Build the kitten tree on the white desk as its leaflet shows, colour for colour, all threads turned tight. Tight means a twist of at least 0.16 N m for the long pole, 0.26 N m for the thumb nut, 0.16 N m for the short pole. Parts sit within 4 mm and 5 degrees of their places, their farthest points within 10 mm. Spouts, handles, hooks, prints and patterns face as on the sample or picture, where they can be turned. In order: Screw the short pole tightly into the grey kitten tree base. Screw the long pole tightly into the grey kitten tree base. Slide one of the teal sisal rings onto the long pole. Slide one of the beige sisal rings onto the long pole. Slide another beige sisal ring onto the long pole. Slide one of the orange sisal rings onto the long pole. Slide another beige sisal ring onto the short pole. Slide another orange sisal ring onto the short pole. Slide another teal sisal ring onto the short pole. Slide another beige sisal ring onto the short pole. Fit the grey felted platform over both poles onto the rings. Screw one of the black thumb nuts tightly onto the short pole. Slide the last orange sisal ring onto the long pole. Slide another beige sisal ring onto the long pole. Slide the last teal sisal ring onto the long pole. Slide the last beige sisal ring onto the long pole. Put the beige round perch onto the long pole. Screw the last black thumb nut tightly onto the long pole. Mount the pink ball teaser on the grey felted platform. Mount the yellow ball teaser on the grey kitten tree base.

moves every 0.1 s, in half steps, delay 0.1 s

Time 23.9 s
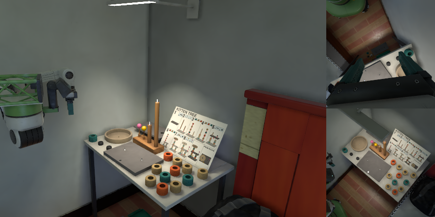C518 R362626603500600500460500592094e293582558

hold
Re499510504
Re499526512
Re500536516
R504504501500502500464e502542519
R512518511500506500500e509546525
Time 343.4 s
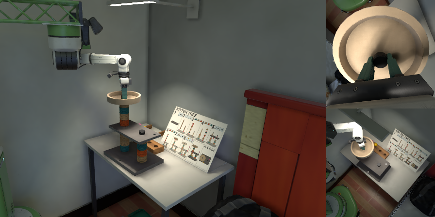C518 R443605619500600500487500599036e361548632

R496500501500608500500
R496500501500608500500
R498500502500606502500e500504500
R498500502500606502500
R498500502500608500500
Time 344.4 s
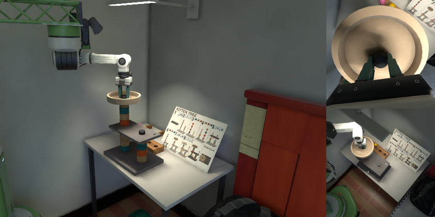C518 R442605618500600500597500475036e361547632

R500500502500608500500
R500500502502608500500
R500500502500608500500e500504500
R500500502500600500500
R500500502500564500500
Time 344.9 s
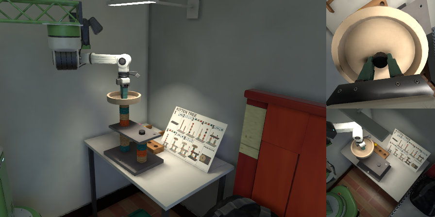C518 R442605619500600500534500406036e361547632

R500500500500526500500
hold
hold
R500500500500500500516
hold
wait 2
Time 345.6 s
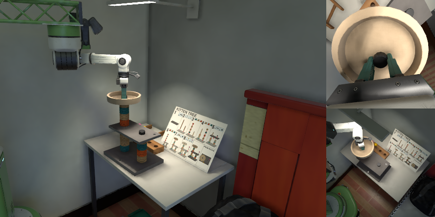C518 R442605619500600500515500401036e361547632

hold
hold
R500500500500492500500
R500500500500456500500
R500498500500416500500
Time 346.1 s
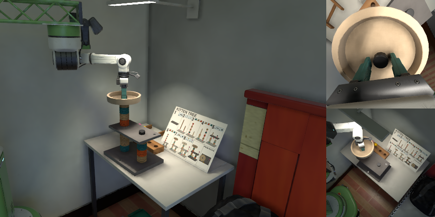C518 R442605619500600500520500402052e361548632

R500498500500398500500
R500500500502394500500e500514498
R500500500502392500500
R500500498500392500500e500514498
R500500498500392500500
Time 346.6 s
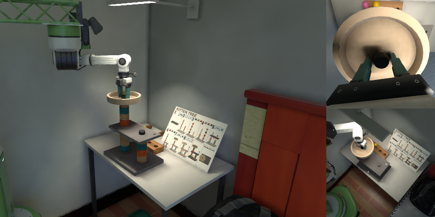C518 R442605619500600500586500449052e361551632

R500498500500392500500
R500498500500394500500
R500500500500394500500e501516496
R500500500500392500500
R500500500500392500500e500498500
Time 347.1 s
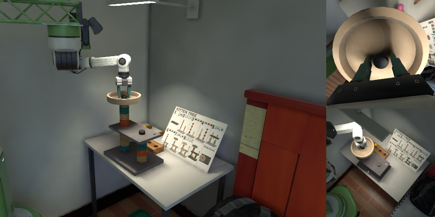C518 R442605619500600500591500542052e361556631

R500500500500392500500e499484504
R500498500500392500500
R500500498500392500500
R500500500500394500500e502508498
R498500500500394502500e501482504
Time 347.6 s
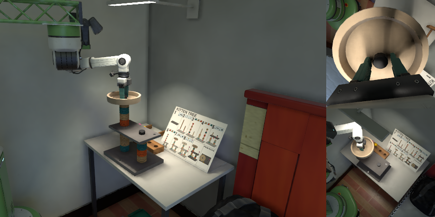C518 R442605619500600500506500600052e361557631

R498498500500392500500e497482503
R500500500500392500500
R500500500500392500500
R500500500500392500500e498494502
R500498498500392500500e499482504
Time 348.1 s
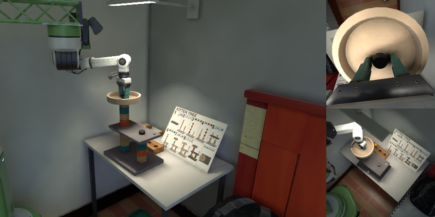C518 R442605619500600500427500568052e361557631

R500498500500392500500
R500500500500394500500e503518497
R500500500500394500500e500492502
R500500500500392500500e497484503
R500498500500392500500
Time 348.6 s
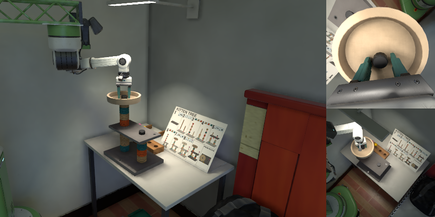C518 R442605619500600500402500478052e361556631

R500498498500392500500e498514498
R500500498500392500500
R500500500500400500500
R500500500500436500500e498512498
hold
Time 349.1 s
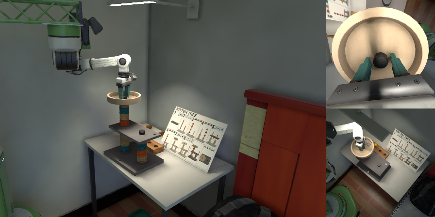C518 R442605619500600500462500407052e362559630

R498500500500496500500
R500500500500500500478
hold
hold
hold
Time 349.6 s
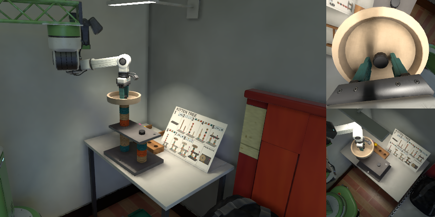C518 R442605619500600500472500404050e361559630

hold
R500498500
hold
R500498500500500500493
R500498500500500500504
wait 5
R500498500500544500500
R500498500500586500500
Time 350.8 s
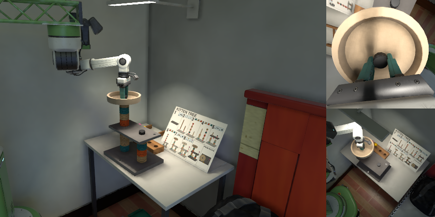C518 R442605619500600500470500405036e362559630

R500498500500606500500e497476505
R500498500500606500500
R500498500500608500500e497476505
R500498500500608500500
R498498500500608500500e497478503
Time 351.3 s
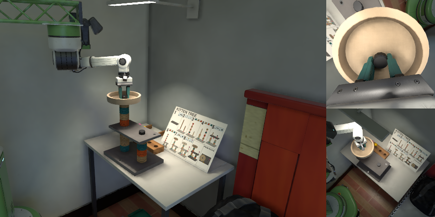C518 R442605619500600500402500479036e361553632

R498498500500608500500
R500498500500608500500
R500498500500608500500e497480503
R498498500500608500500
R498498500500608500500
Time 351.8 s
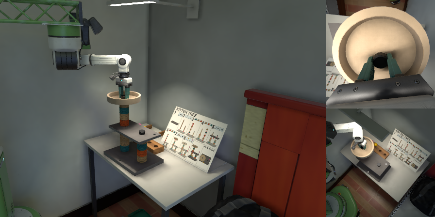C518 R442605619500600500421500562036e361550632

R498498500500606500500e498484502
R498498500500606500500
R498498500500608500500e498498500
R498498500500608500500
R498498500500608500500
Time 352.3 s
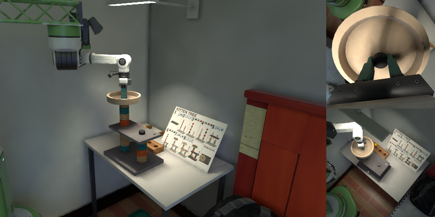C518 R442606619500600500507500600036e361547632

R498498502500608500500e496502499
R498498502500608500500
R498498502500608500500
R498498502500606500500e498500500
R498498502500606500500
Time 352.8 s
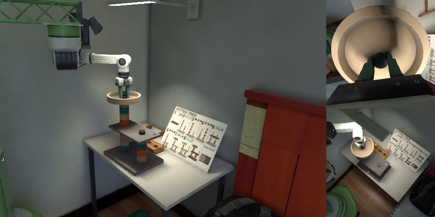C518 R442606619500600500587500550036e361547632

R498498502500608500500
R498498502500608500500
R500498502500608500500e504506499
R500498502500608500500
R500498502500608500500
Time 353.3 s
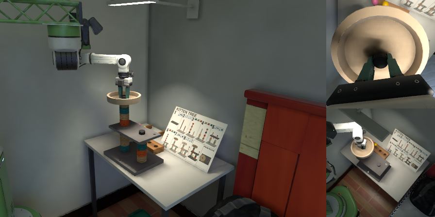C518 R442606619500600500590500456036e361547632

R500498502502606500500e500502500
R500498502502606500500
R500498502500600500500
R500498500500566500500
hold
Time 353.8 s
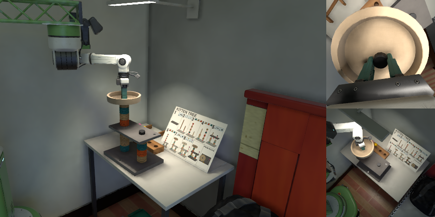C518 R442606619500600499517499401036e361547632

hold
hold
R500498500500500500516
hold
hold
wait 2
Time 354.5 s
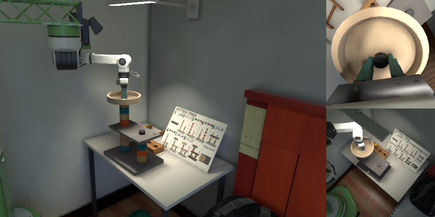C518 R442606619500600499515499401045e361547632

hold
R498500500500476500500
R498500500502434500500
R500500500502404500500e498508500
R502500500500394500500
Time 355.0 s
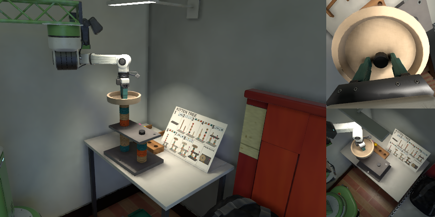C518 R442606619500600500553500415052e361548632

R500500500500392500500
R500500500500390500500e500514498
R500498500500390500500
R500498500500390500500
R500500498500392500500
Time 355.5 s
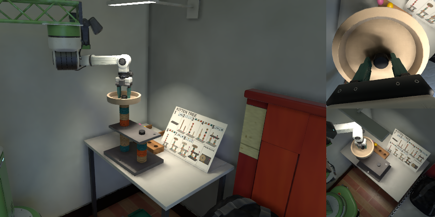C518 R442606619500600500599500487052e361551632

R500500500500392500500e498514498
R500500500500392500500
R498498500500390500500
R500500498500390500500
R500500500500392500500e502496500
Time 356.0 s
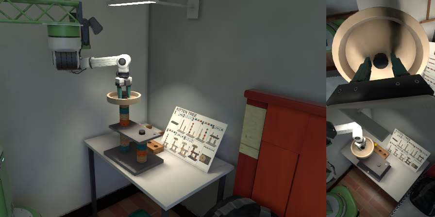C518 R442605619501600500565500576052e361556631

R500500500500392502500e503480505
R498498500500390502500
R500500498500390500500
R500500500500392500500e498494502
R500500500500392500500e499482504
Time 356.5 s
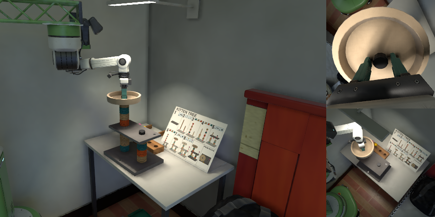C518 R442606619500600500472500596052e361558631

R500498500500392500500
R500500498500392500500e498514498
R500500500500390500500e500502500
R500500500500414500500e499480504
R500498500500456500500
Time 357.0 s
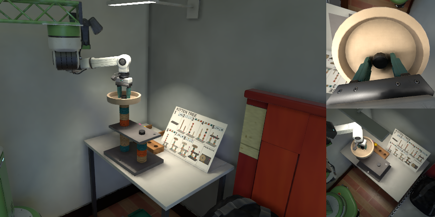C518 R442606619500600500404500526052e361556631

hold
hold
R498500500500502500478
hold
R500500500500500500500
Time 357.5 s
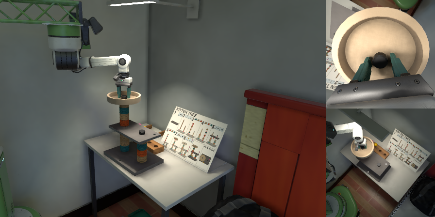C518 R442606619500600500402500521052e361555631

hold
hold
hold
hold
hold
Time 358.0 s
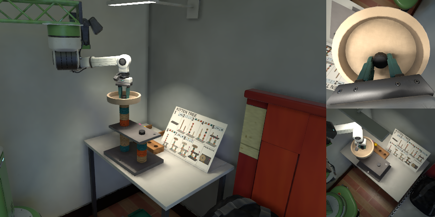C518 R442606619500600500402500521037e361555631

R498498500500500500492
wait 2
R498500500500542500500
R498500500500582500500e497480503
R498500500500602500500
R498500500500604500500
R498500500500604500500
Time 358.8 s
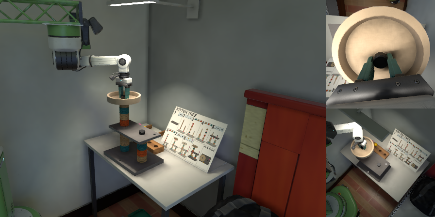C518 R442606619500600500422500563037e361552632

R498500500500604500500e502480502
R498500500500604500500
R498500500500604500500
R498500500500604500500
R498500500500604500500e500482502
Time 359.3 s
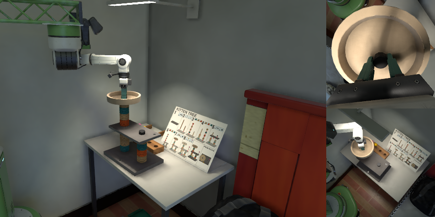C518 R442606619500600500504500600037e361548632

R498500502500604500500e498498500
R498500502500604500500
R498500502500604500500
R498500502500606500500
R500500500500608500500e500502500
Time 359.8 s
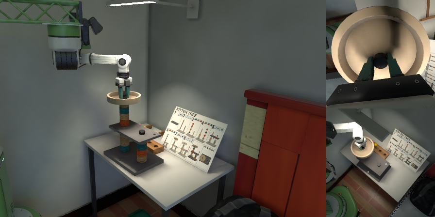C518 R442606619500600500581500558037e361547632

R500500498500610500504
R500500498500612500500
R498500498500604500490e498504500
R498500498500568500500
hold
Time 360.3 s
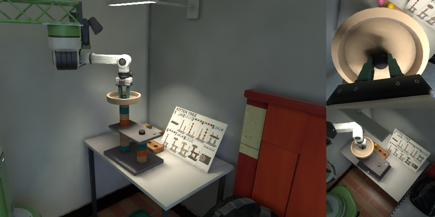C518 R442606619500600500596500472038e361547632

R498500498500512500500
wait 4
R498500498500506500521
hold
hold
hold
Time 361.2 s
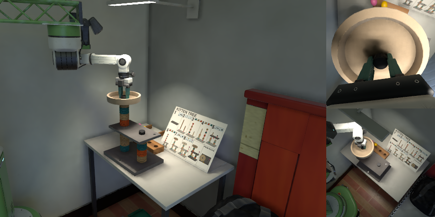C518 R442606619500600500592500462039e361548632

hold
hold
hold
hold
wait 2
R500498500500458500500
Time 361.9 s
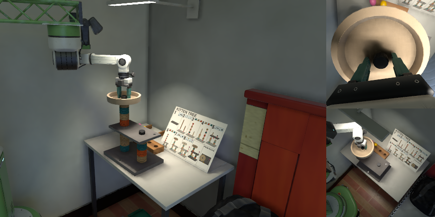C518 R442606619500600500591500460058e361548632

R500498500500416500500
R500500500500398500500e500512498
R500500500500396500500
R500500500500396500500
R500500500500396500500
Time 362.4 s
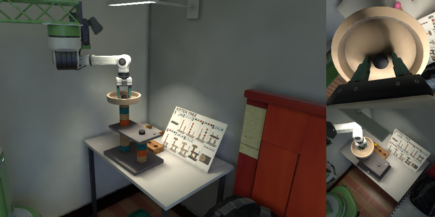C518 R442606619500600500594500534058e361550632

R500498500500396500500e500514498
R498498500500396500500
R498500500500396500500
R500500498500396500500e503518497
R500500500500396502500
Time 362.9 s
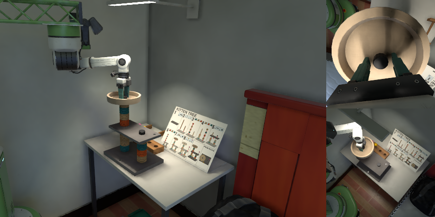C518 R442606619500600500528500596058e360556631

R500500500500396500500e502498500
R500500500500396500500e497484503
R500498500500396500500
R500498500500396500500
R500500498500396500500e502510498
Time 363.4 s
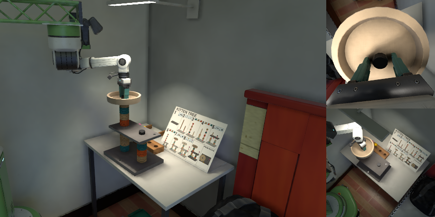C518 R442606619500600500439500579058e361556631

R500500498500396500500e499482504
R500500500500396500500
R500498502500396500500e502506498
R500500500500402500500
R500500500500438500500
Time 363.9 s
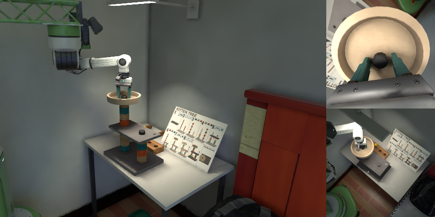C518 R442606619500600500400500497058e361557631

R500500498500476500500
hold
hold
hold
R498476500e498464508
R503452503498500500497e501436515
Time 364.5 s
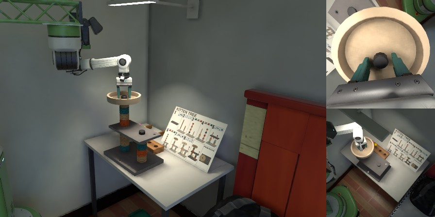C518 R442606619500600500402500478058e362559630

R527438516496494499497e525438518
R555442529494486499500e554472516
R579464542493480496500e571496514
R592488549491476496500
R597500554491474496500
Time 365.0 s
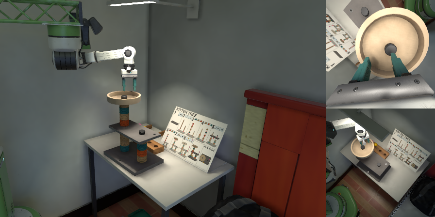C518 R455593626501600495405500468055e375549635

R599504555491474496500
R598508559491472494500e582500500
R595516560493472494500e581502495
R588526565493472492500e575508492
R576542564492470492500e566520488
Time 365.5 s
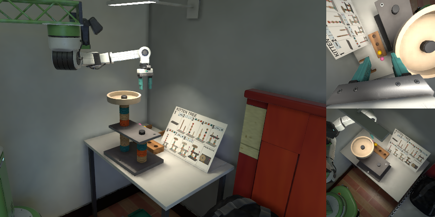C518 R480595641507599487416499446055e397550635

R540564560492470492500
R503588552493472492500
R474600543494472490500
R461600536494472490500
R456598531494474490500
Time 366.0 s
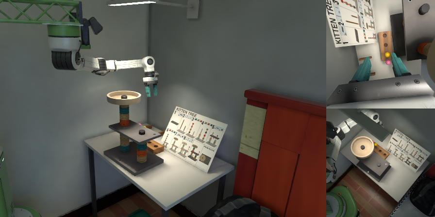C518 R485613654517597483431499428055e399560632

R455596529496474491500
R451594526496474491500
R450592524496476491500e452556477
R448594523496476491500e456552476
R448594523496474491500
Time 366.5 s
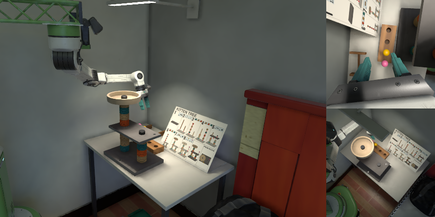C518 R473638661529594483450500414055e386577627

R450592524496474491500
R452586524496476491500
R461570520497482493500
R473548512499486496500
R486524507
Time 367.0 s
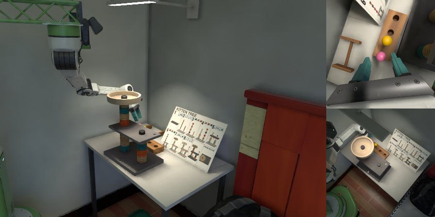C518 R461661667539591487469500405055e379590619

hold
R500500500
hold
hold
R507512497
R513526495
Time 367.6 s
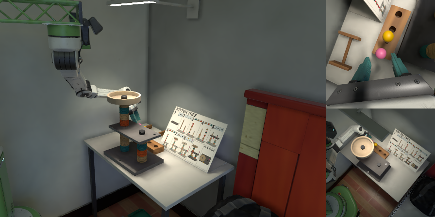C518 R459664668541591488472500404055e378592618

R518538492
R518540494500500500473
R516536493
R513530495
R509518496
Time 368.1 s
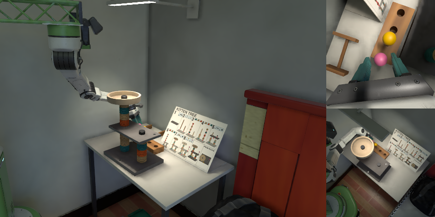C518 R463673666541591488472499404055e385594616

hold
R500498500
hold
hold
hold
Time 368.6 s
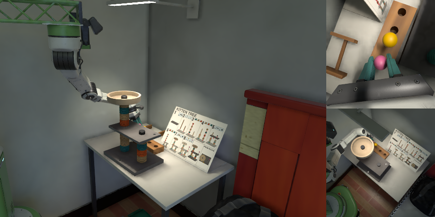C518 R464675666541591488472500404032e387594616

R500474500e482490508
R502446500e470482514
R507418497500510500500e473472521
R516404491500522500500e486464526
R523402489500532500500e506458530
